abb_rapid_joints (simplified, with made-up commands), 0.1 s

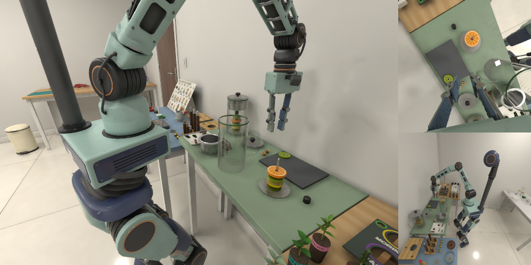R joints 72 40 52 101 -38 57 -64, 439 -282 965, 0 0 -100, -85 52 -1, 30. Torso joints 378. Base. Camera -177 -501 1205, 65 64 -40, 69 -72 -3
MoveAbsJ [72.0,40.5,51.5,101.1,-37.5,56.9,-64.1], v10, fine, tool0;
g_MoveTo 30.4;
Set_torso [377.6];
Set_base [0.0,0.0,0.0];

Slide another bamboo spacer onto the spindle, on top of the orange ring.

MoveAbsJ [63.0,43.1,48.4,95.7,-37.1,57.7,-55.0], v400, fine, tool0;
